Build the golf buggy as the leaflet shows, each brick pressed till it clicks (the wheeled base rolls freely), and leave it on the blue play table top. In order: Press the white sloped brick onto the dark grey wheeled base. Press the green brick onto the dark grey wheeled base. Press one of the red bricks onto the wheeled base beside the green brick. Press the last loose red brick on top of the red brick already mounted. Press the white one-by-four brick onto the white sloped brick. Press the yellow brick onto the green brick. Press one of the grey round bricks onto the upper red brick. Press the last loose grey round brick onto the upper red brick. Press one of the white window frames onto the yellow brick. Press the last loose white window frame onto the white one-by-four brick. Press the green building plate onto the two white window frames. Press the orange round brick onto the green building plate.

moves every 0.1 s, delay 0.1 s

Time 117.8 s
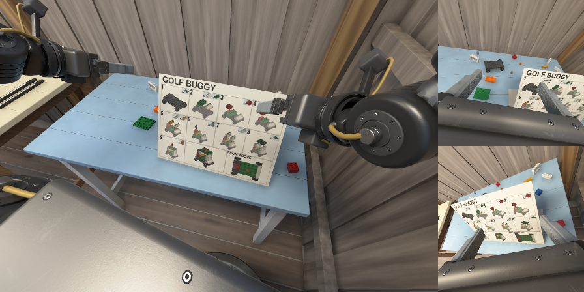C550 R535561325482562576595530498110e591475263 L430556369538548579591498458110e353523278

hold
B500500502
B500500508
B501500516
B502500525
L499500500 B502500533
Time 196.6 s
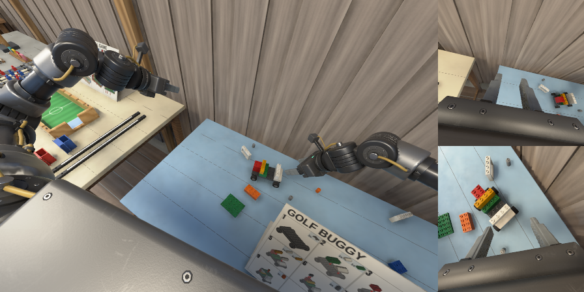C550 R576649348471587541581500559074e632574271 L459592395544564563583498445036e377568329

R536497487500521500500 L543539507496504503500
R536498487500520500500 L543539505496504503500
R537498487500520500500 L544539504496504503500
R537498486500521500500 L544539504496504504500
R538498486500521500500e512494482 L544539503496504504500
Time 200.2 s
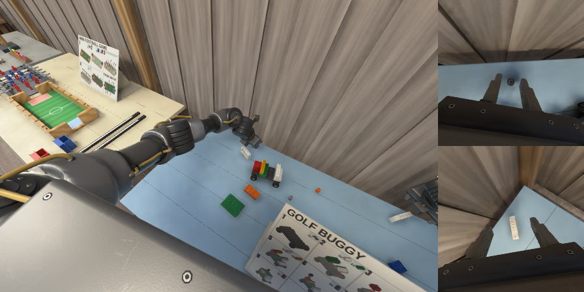C550 R675653308548587512525500403074e649572242 L544673398538587532565500424036e467598341

hold
hold
hold
hold
L500500500500500500464
hold
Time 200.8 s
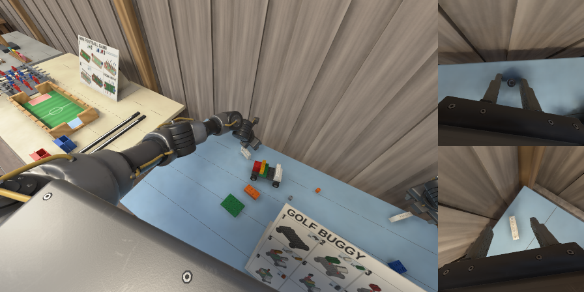C550 R675653308548587512525500403074e649572242 L544676398538586533565500424036e468599341

hold
hold
hold
hold
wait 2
L500488500
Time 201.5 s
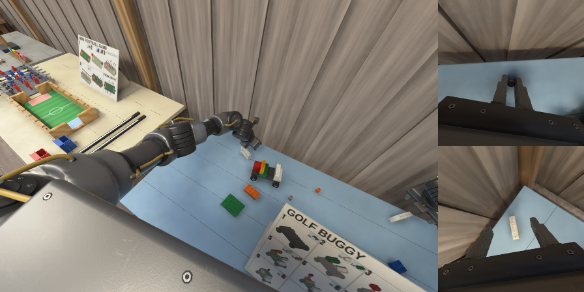C550 R675653308548587512525500403074e649572242 L544676398538586533565500424015e468599341

L500475498
L499464488
L497461475
L495465463
L494471456e481511498
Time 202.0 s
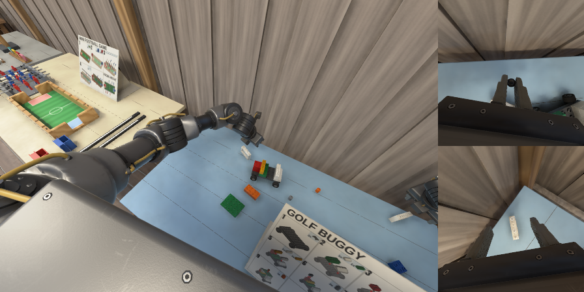C550 R675653308548587512525500403074e649572242 L544662392538586533565501424015e460597343

L494480451
L494486450
L495492452
L495497458
R500500500 L496502466
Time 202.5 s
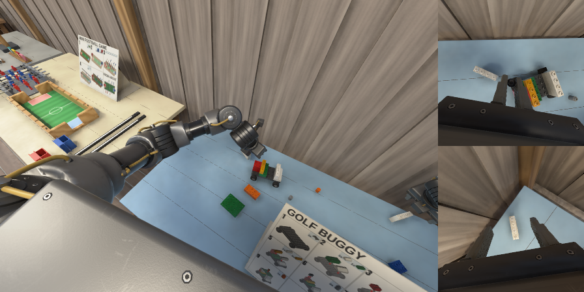C550 R675652308548587512525500403074e649571242 L541653369538586533565501424015e453603341

L497505474
L499505482e500500499
L500504489e500495503
hold
hold
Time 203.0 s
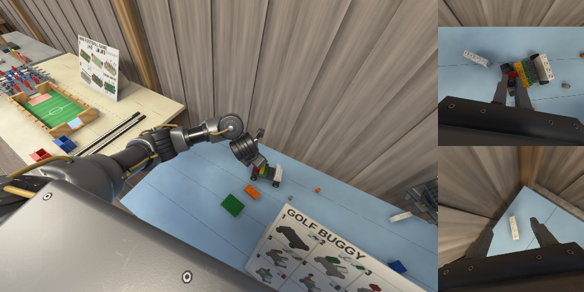C550 R675653308548587512525500403074e649571242 L540655359538586533565501424015e453605340

L499500500
hold
hold
L500503500
L500506500
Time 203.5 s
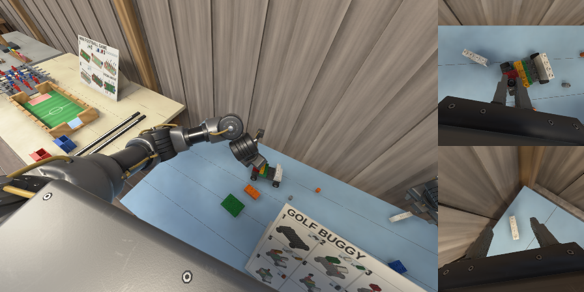C550 R675653308548587512525500403074e649572242 L540655359538586533565500424015e452605340

L499506500
L499503500
L500502500
L500503499
hold
